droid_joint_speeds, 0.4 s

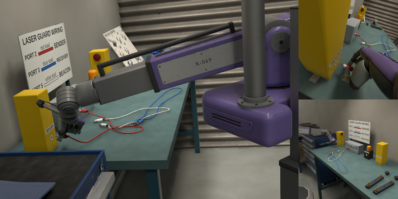R joints -56 78 146 -44 -67 119, 544 505 42, 27 31 -91, 75 -66 0, 0, tips 18 35 104, 19 59 105, 7 32 70, -8 29 64, -17 31 57. Torso joints 708. Base. Camera -683 840 527, 83 -47 -29, -52 -85 -11

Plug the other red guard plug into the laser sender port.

[0.00, -0.01, 0.012, -0.02, 0.07, -0.01, 1.00, 0.000, 0.000, 0.000, 0.000, 0.000, 0.000, 0.000, 0.000, 0.000, 0.000, 0.000, 0.000, 0.000, 0.000, 0.000, 0.000, 0.000, 0.000, 0.000]
